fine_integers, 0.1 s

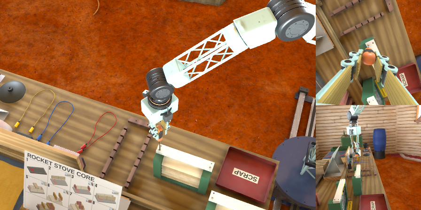R 824 557 390, 0 0 -100, -55 -84 0, 29. Base. Camera 539 1312 1822, 20 -51 -84, -93 -36 0
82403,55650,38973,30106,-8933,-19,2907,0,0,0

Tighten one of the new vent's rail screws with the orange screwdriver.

82420,55647,38978,31220,-3364,-15,2074,2,12,2
